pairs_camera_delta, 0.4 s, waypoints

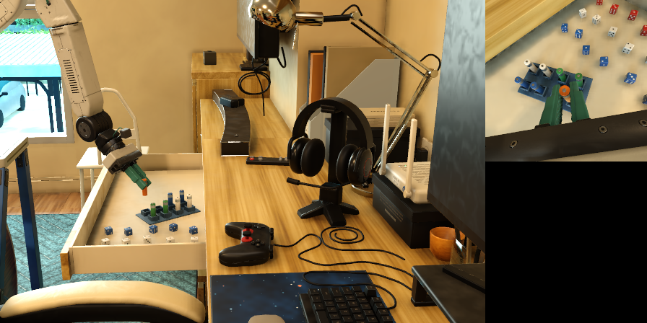R -282 63 1636, 66 75 -7, -40 27 -87, 13. Camera 651, 0 -95 -30

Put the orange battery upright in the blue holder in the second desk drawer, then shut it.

position x=+1 y=+35 z=+9 grip=-13
